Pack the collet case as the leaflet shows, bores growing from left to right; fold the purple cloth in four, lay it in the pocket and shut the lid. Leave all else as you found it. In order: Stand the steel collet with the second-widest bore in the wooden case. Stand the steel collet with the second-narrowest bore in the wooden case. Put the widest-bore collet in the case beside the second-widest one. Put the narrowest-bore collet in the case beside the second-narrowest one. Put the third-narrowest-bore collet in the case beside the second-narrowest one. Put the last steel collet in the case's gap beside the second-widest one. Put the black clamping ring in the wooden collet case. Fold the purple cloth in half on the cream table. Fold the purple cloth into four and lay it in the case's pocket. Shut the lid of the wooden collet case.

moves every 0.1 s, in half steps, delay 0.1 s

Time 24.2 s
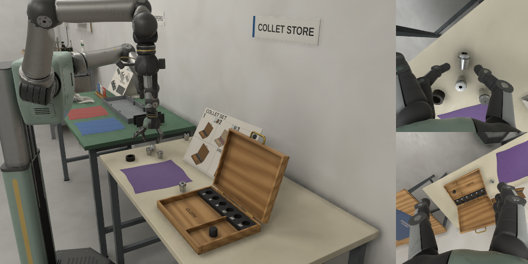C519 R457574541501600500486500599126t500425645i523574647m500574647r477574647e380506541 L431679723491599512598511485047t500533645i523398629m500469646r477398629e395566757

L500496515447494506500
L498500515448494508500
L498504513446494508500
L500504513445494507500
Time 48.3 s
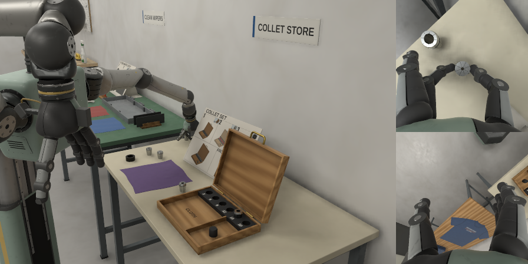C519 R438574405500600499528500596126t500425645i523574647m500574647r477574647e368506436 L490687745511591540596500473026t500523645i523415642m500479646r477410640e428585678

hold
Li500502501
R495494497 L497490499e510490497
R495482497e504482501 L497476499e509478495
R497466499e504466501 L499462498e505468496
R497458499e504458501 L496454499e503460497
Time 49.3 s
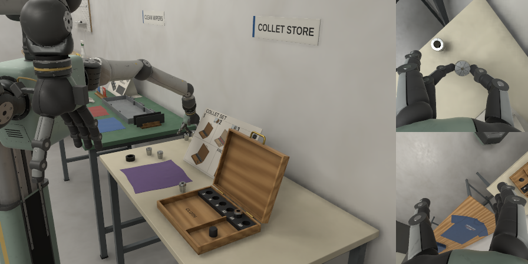C519 R437564405501600499528500596126t500425645i523574647m500574647r477574647e368496436 L490677746511591540596500473026t500523645i523418644m500479646r477411640e429574677

hold
hold
hold
L490478495500498500500
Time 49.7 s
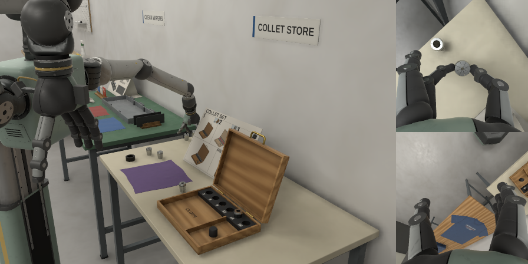C519 R438564405500600499528500596126t500425645i523574647m500574647r477574647e368496436 L491677745511591540596500473026t500523645i523418644m500479646r477411640e429574677

L483464484497498505500
L466470465490494514500
L447484445484488524500
L435492434482486529500
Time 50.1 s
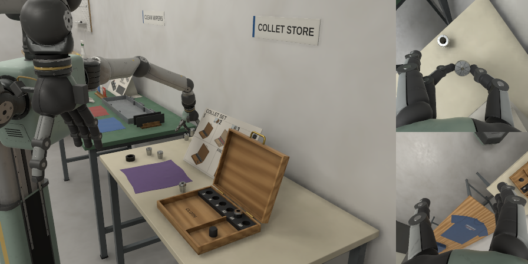C519 R437564405500600499528500596126t500425645i523574647m500574647r477574647e368496436 L487672742506592538597504475026t500523645i523418644m500479646r477411640e425571680

L434496429480486529500
L430498430480484529500
L434498430480484529500
L440498429480486529500
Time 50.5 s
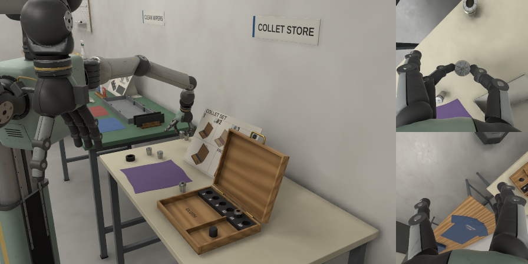C519 R438564405500600499528500596126t500425645i523574647m500574647r477574647e368496436 L472672727483595524596522483026t500523645i523418644m500479646r477411640e426570679

L450498426482486529500
L463498421481488527500e544506472
L476500417481490521500e538498475
L492498406483494507500e504484499
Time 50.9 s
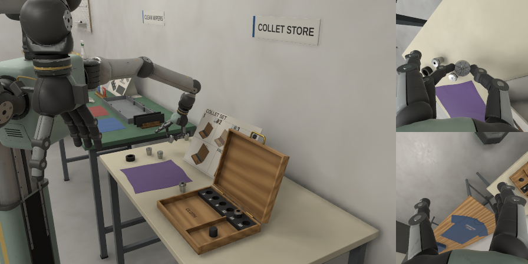C519 R437564405500600499528500596126t500425645i523574647m500574647r477574647e368496436 L461672711461592508591540488026t500523645i523418644m500479646r477411640e432571676

L501498397486500496500e474480518
L515496395486502490500
L529496397486502490500
L539498398487504492500
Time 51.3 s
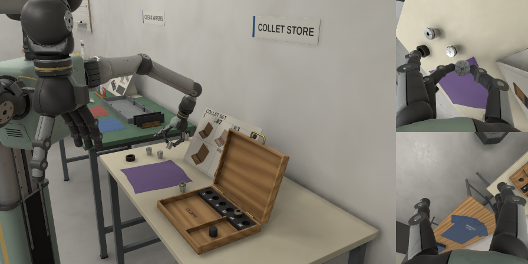C519 R437564405500600499528500596126t500425645i523574647m500574647r477574647e368496436 L462672690461592498591538485026t500523645i523418644m500479646r477411640e428568678

L544500398487504492500
L544498398486502490500
L540496401488502489500
L538496400488502489500
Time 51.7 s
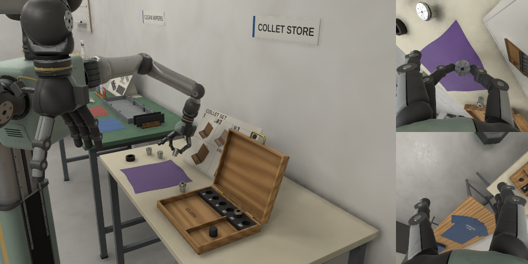C519 R438564405500600499528500596126t500425645i523574647m500574647r477574647e368496436 L471672668467594490593530479026t500523645i523418644m500479646r477411640e431567677

L538498400488502489500
L539498402487504492500
L544496398489504491500e536496474
L542496399502506487500e541492470
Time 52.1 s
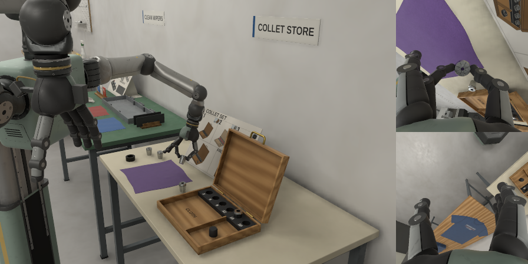C519 R437564405501600499528500596126t500425645i523574647m500574647r477574647e368496436 L480672646474595482594521475026t500523645i523418644m500479646r477411640e436568673

L538496400513510481500
L536496401521512481500
L536496401527514479500
L536496401529514478500
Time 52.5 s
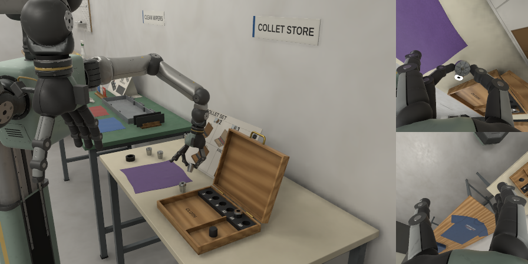C519 R438564405500600499528500596126t500425645i523574647m500574647r477574647e368496436 L489672624484598492594513469026t500523645i523418644m500479646r477411640e445566666

L535496399527514479500
L536498401527514479500e575498391
L538498400529514478500e573496370
L536496401529514480500e565490354
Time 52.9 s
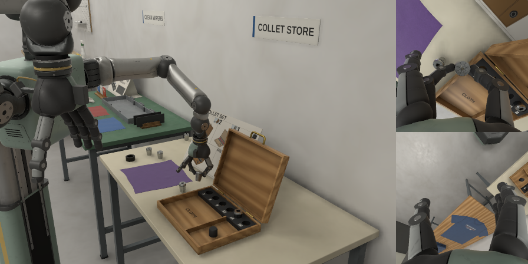C519 R438564405500600499528500596126t500425645i523574647m500574647r477574647e368496436 L498672603500599514592505461026t500523645i523418644m500479646r477411640e461566646

L535498403528514481500e552490345
L537506424524512482500e532504362
L540514446518510484500e517518392
L535520477510506491500e506522437
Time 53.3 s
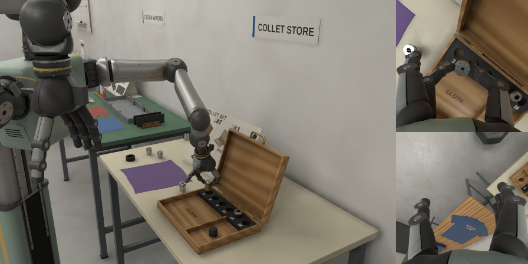C519 R438564404500600500528500596126t500425645i523574647m500574647r477574647e368496436 L507673583516593533588501453026t500523645i523418644m500479646r477411640e472565615

L528522502
L516514510
L502504506
hold
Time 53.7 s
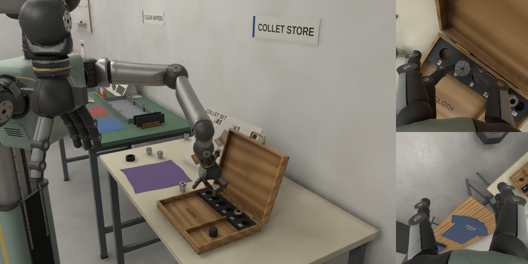C519 R437564405500600499528500596126t500425645i523574647m500574647r477574647e367496436 L513677580521591537587500451026t500523645i523418644m500479646r477411640e473569607

hold
hold
hold
L499500503
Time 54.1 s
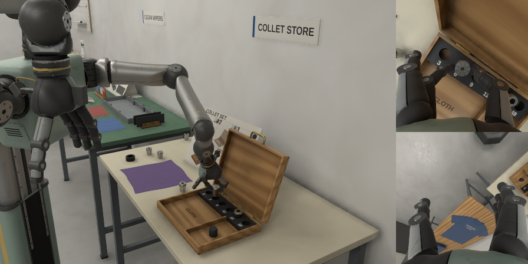C519 R437564405501600500528500596126t500425645i523574647m500574647r477574647e367496436 L513677580521591537587500451026t500523645i523418644m500479646r477411640e473568607

L497500505
hold
hold
hold
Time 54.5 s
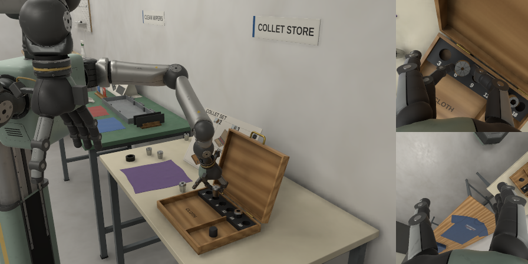C519 R437564405500600500528500596126t500425645i523574647m500574647r477574647e367496436 L513677581521591537587500451026t500523645i523418644m500479646r477411640e473569607

L498510501
L500522500
L498528501
L498526501t500488496i500501500m500516495
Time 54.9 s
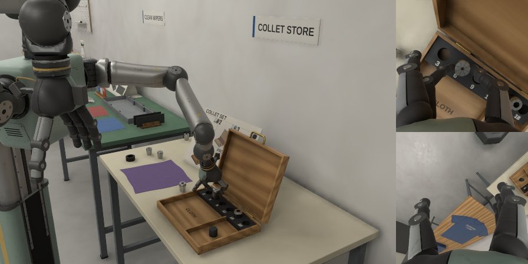C519 R437564405501600500528500596126t500425645i523574647m500574647r477574647e367496436 L513681580521591537587500451026t500523645i523418644m500479646r477411640e473570606

L499516503t500496499m500506499
L499506503t500501500i500499500m500499500
Li500499500
Lt500501500
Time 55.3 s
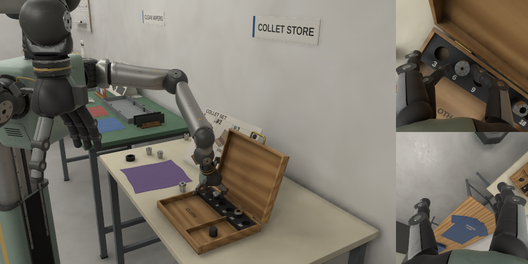C519 R437564405501600500528500596126t500425645i523574647m500574647r477574647e367496436 L513684580521591537587500451030t500525645i523418644m500478647r477411640e473573605

Lt500501500m500500499
Lt500503500m500498500
Lt500505500i500493496m500494500r500496497
Li500489493r500493495
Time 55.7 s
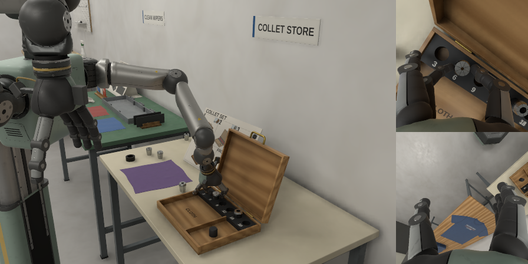C519 R437564405501600500528500596126t500425645i523574647m500574647r477574647e367496436 L513684580521591537587500451033t500527645i523418644m500476646r477411640e473573605

Li500489493r500492494
L497496503t500501500i500489492r500493494
L497482503t500502500i500490492m500498500r500495496
L499462503i500492493
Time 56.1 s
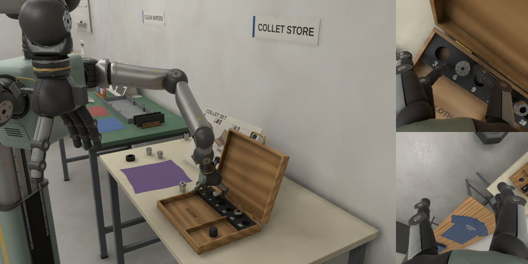C519 R437564405501600500528500596126t500425645i523574647m500574647r477574647e367496436 L513684580521591537587500451041t500530645i523405635m500471646r477404635e473573605

L493448513497500503500
L486442528492502507500t500502500i500497497m500499500r500496496
L472460553483502514500r500497497
L463484575474502518500t500501500r500496497
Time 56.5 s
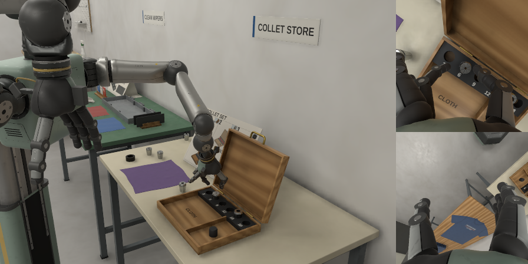C519 R437564404500600500528500596126t500425645i523574647m500574647r477574647e367496436 L511673584518593532586501450044t500532645i523398629m500470646r477401632e472566613

L458496586469502522500r500497498
L457498589469502522500r500497497
L458500586469504522500
L458500586469504522500r500498498
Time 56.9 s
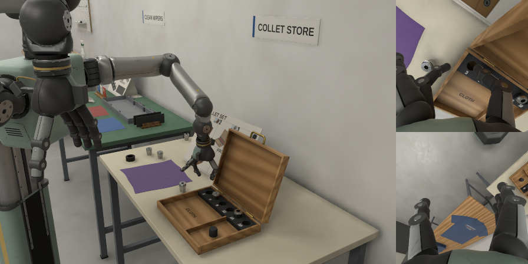C519 R437564405501600500528500596126t500425645i523574647m500574647r477574647e367496436 L502672602503599511585503448045t500532645i523398629m500470646r477399631e463563642

L460498586471502522500r500496497
L458498588472502523500
L459498590479500519500r500498498e453498550
L460500592490496514500
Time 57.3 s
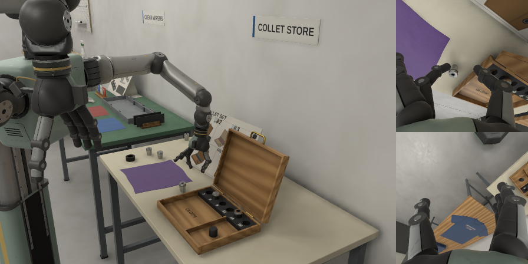C519 R437564405501600500528500596126t500425645i523574647m500574647r477574647e368496436 L493672621486598489583505445045t500532645i523398629m500470646r477397629e449564662

L458498595501494510500
L458498599507492510500
L460498599509492508500
L460498600511492507500
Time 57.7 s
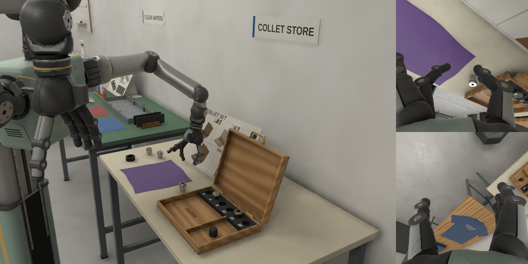C519 R437564405501600500528500596126t500425645i523574647m500574647r477574647e368496436 L485672642479597488585512450045t500532645i523398629m500470646r477397629e440564671

L460498600511492507500
L461498598511492507500
L460498600513492508500
L462496600511492509500
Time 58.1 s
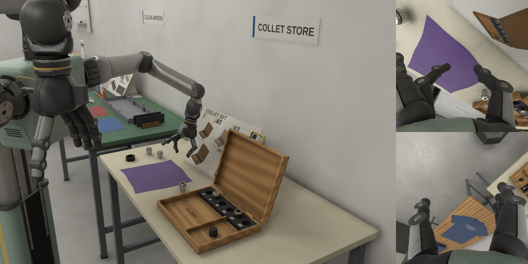C519 R437564405500600499528500596126t500425645i523574647m500574647r477574647e368496436 L476672664475597494588520456045t500532645i523398629m500470646r477397629e432565676

L462496600511490507500
L461498598511492507500
L458498601511492507500
L462496600511492507500
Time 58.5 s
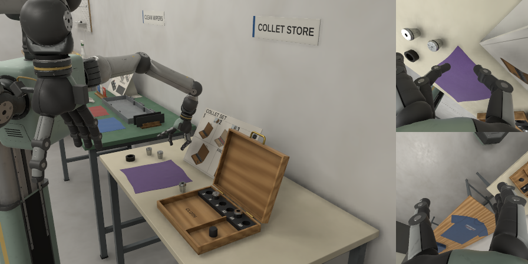C519 R438564405500600499528500596126t500425645i523574647m500574647r477574647e368496436 L468672687469595499589528464045t500532645i523398629m500470646r477397629e428566678

L462496600511492507500
L466496599511492507500
L471498603513490508500
L482496602513492507500
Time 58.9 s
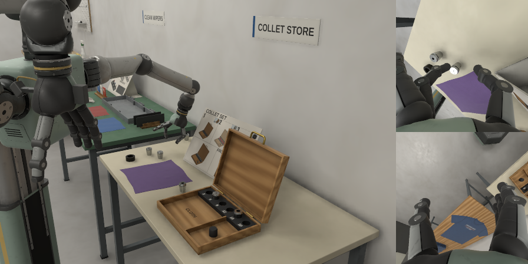C519 R437564405501600499528500596126t500425645i523574647m500574647r477574647e368496436 L461672710464593503589536472045t500532645i523398629m500470646r477397629e429568678

L497494591512500498500
L506494580513506488500
L508496573514512479500
L511496570515518474500
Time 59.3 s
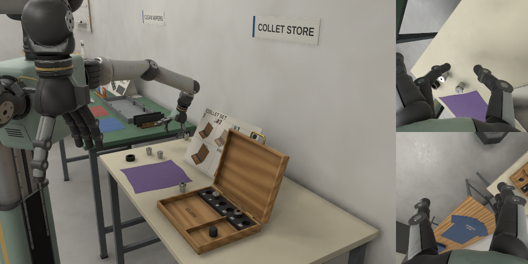C519 R438564405500600499528500596126t500425645i523574647m500574647r477574647e368496436 L461672729468594512590534475045t500532645i523398629m500470646r477397629e437574672

L521496567516520472500e442490535
L529496566516520470500
L535496566516520470500
L539496565516520470500
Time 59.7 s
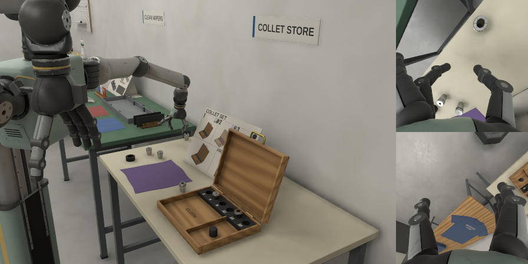C519 R437563405501600499528500596126t500425645i523574647m500574647r477574647e368496436 L467672745491596525592518464045t500532645i523398629m500470646r477397629e425571680

L539496565514520471500
L537498564514520471500
L529502552512516477500
L517504534509510482500
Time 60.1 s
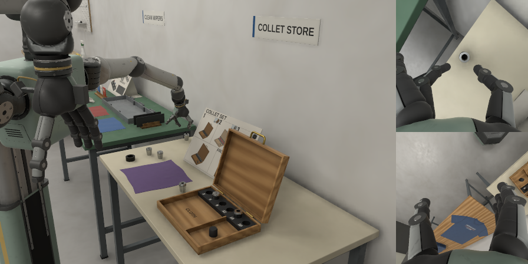C519 R438564405500600499528500596126t500425645i523574647m500574647r477574647e368496436 L476672759515593535588504452045t500532645i523398629m500470646r477397629e420572682

L511504515505506490500
hold
hold
hold
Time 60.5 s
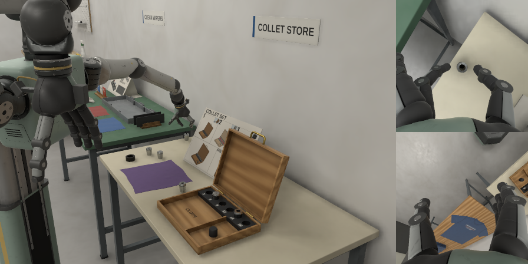C519 R438564405500600499528500596126t500425645i523574647m500574647r477574647e368496436 L479673763521591537586501449045t500532645i523398629m500470646r477397629e420573682

hold
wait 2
L496496495
hold
hold
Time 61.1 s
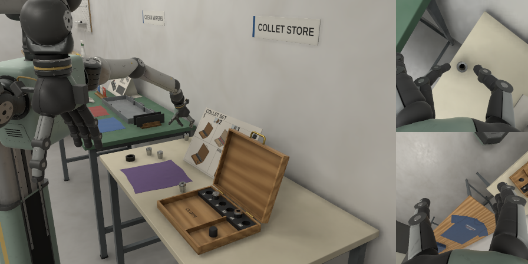C519 R438564405500600499528500596126t500425645i523574647m500574647r477574647e368496436 L479673762521591537586500449045t500532645i523398629m500470646r477397629e420573682

hold
L497510497
L497526497
L497538497
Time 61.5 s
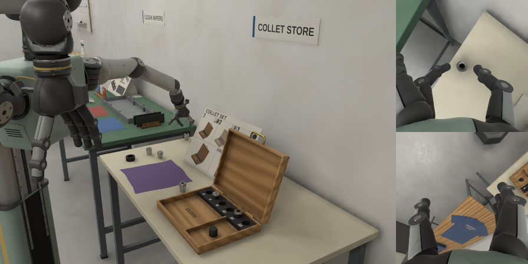C519 R437564405500600499528500596126t500425645i523574647m500574647r477574647e368496436 L478674762521591537586500449045t500532645i523398629m500470646r477397629e420573682

L499544496
L499538496
L497528497t500498500m500501500
L497518497t500495500m500505500
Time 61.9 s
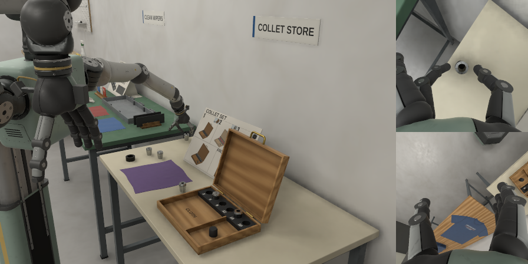C519 R438564405500600499528500596126t500425645i523574647m500574647r477574647e368496436 L478683762521591537586501449045t500532645i523398629m500470646r477397629e424580679

L497512499t500492500m500508500
Lt500489500m500510500
Lt500488500m500511500
Lt500499500i500500501m500502500r500501501
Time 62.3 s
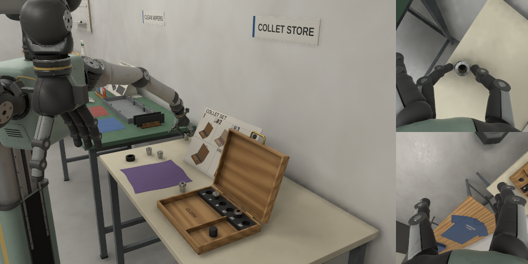C519 R437564405500600499528500596126t500425645i523574647m500574647r477574647e368496436 L478687762521591537586501449031t500526645i523398629m500477646r477397629e425584677

Lt500495498i500501502m500510496r500504503
Lt500490495i500505505m500519492r500506505
Lt500486494i500506505m500521491r500506505
Lt500484495i500508507m500522492r500506505
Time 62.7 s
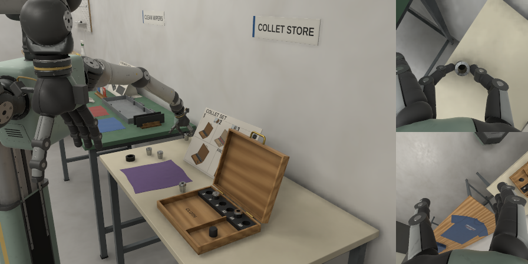C519 R438564405500600499528500596126t500425645i523574647m500574647r477574647e368496436 L478687762521591537586501449027t500524645i523399630m500479646r477401632e425583677

Lt500485495i500507505r500506505
Li500506505r500507505
Li500507504r500507504
Li500507504r500506504
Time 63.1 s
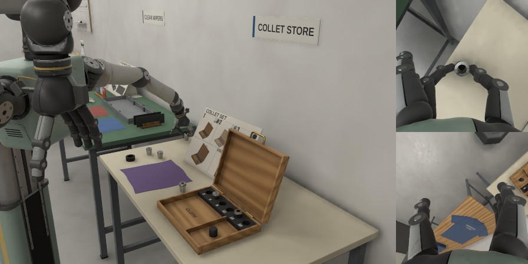C519 R438564405500600499528500596126t500425645i523574647m500574647r477574647e368496436 L478687762521591537586501449026t500523644i523407637m500479646r477408638e425583677

L499494498i500506503r500506504
Li500507504r500506504
L497496499i500507504r500503502
hold
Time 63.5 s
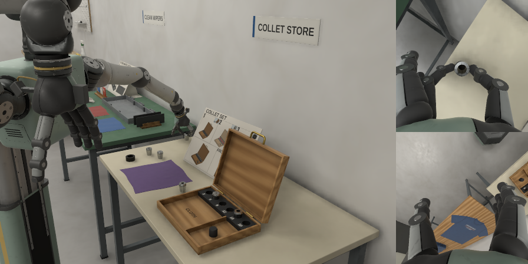C519 R438564405500600499528500596126t500425645i523574647m500574647r477574647e368496436 L478687762521591537586501449026t500523644i523415642m500479646r477415643e425583677

hold
L497476497m500523491r500499499
L495456497
L492436494
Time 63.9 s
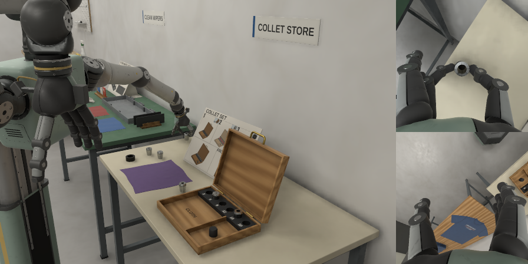C519 R438564405500600499528500596126t500425645i523574647m500574647r477574647e368496436 L478685761521591537586501449026t500523644i523421645m500479646r477416643e425581678

L489430485498498501500r500502501
L482448462492490509500
L476472443485482519500
L472488429482478524500
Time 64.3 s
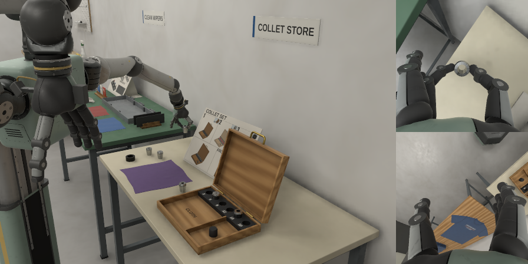C519 R437564405501600499528500596126t500425645i523574647m500574647r477574647e368496436 L476673758518592535588501452026t500523644i523421645m500479646r477417643e417571683

L470496424483476526500
L467498422482476524500
L467498422482476524500
L464498423482476524500
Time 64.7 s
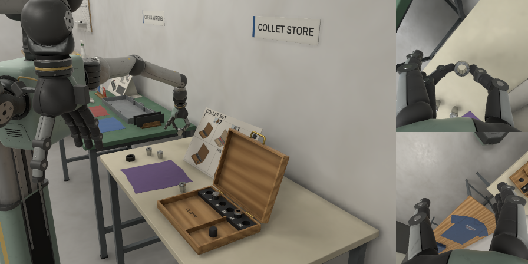C519 R438564405500600499528500596126t500425645i523574647m500574647r477574647e368496436 L470671742496597524593513466026t500523644i523421645m500479646r477418644e420570682

L465500423482474524500
L468500424483474526500
L472500423483476526500
L478502423484476524500
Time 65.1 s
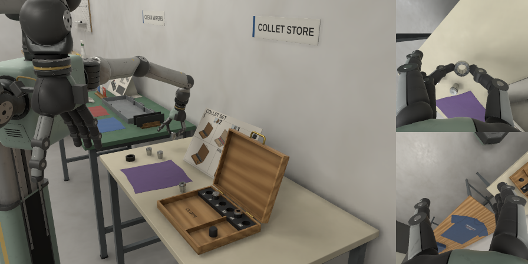C519 R437564405501600499528500596126t500425645i523574647m500574647r477574647e368496436 L462671726475596509594527480026t500523644i523421645m500479646r477418644e427571678

L482502428484478522500
L487500426485482519500
L496498420485486513500
L503498409487492504500
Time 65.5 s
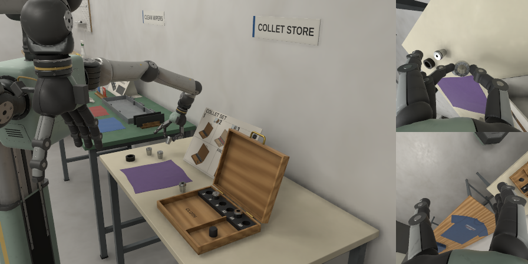C519 R438564405500600499528500596126t500425645i523574647m500574647r477574647e368496436 L459672709459591493591540491026t500523644i523421645m500479646r477418644e438575671

L513498400487500493500
L524496396488504489500
L535496399488504487500e485482513
L544496398486504488500
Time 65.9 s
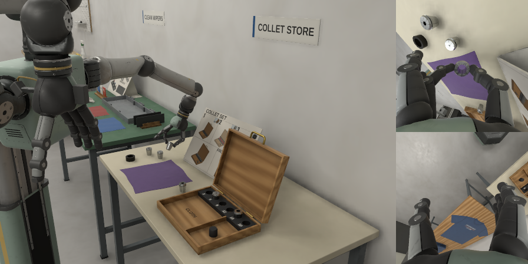C519 R437564405500600499528500596126t500425645i523574647m500574647r477574647e368496436 L462672688461590484592538489026t500523644i523421645m500479646r477418644e431569676

L546496398486504488500
L542498401488504489500
L541498403488504489500
L540496401488504487500
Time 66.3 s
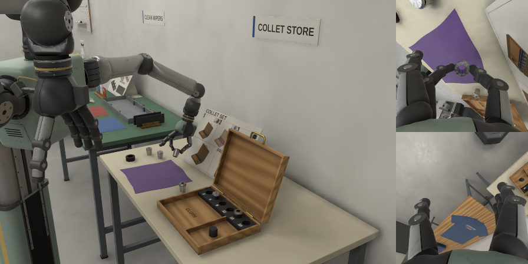C519 R438564405500600499528500596126t500425645i523574647m500574647r477574647e368496436 L472671666468592477594529482026t500523644i523421645m500479646r477418644e431567676

L537496398488504487500
L534496399491508486500
L530498396498512486500
L529498392505516484500
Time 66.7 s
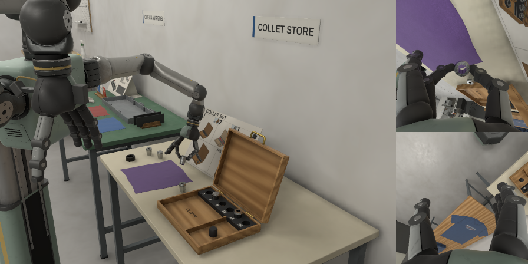C519 R437564405500600499528500596126t500425645i523574647m500574647r477574647e368496436 L480671644475592471595518476026t500523644i523421645m500479646r477418644e434568675

L525496392511522482500e541492470
L521496393514524483500e552488459
L520496389516524483500
L519498392515522481500
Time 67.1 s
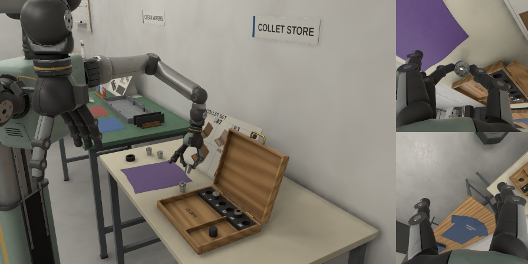C519 R438564405500600499528501596126t500425645i523574647m500574647r477574647e368496436 L486671621483597481592509462026t500523644i523421645m500479646r477418644e443566668

L517498392513522481500
L517498392514524483500
L517498392514524483500
L518498390514524483500e563494399
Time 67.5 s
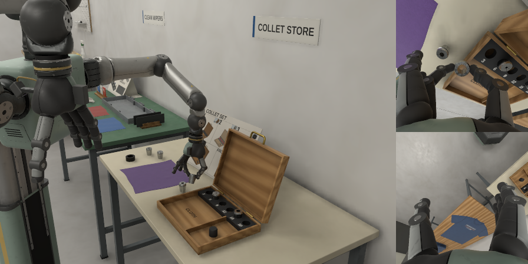C519 R438564405500600499528500596126t500425645i523574647m500574647r477574647e368496436 L491671597494600494585502447026t500523644i523421645m500479646r477418644e456566654

L518498390514522483500e559492387
L517496392516522483500
L515498393516524483500
L517498392513524481500
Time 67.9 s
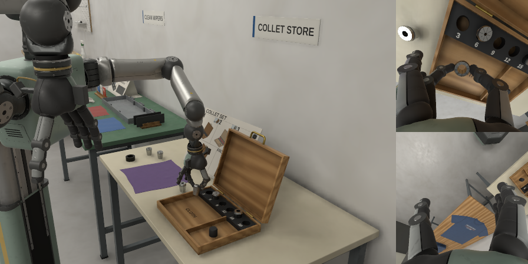C519 R438564405500600499528500596126t500425645i523574647m500574647r477574647e368496436 L495672573506600506574499433026t500523644i523421645m500479646r477418644e468565631

L518498396513522481500
L517498394514524483500
L515500395516524483500
L515500399513522481500
